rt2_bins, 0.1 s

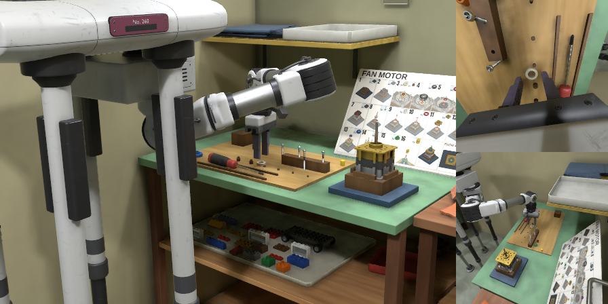R 668 47 828, -1 0 -100, -99 -13 1, 39. Base. Camera -696 -983 1309, 73 62 -27, 64 -77 -2

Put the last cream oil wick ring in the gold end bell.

0 128 127 124 128 128 128 164 128 128 128
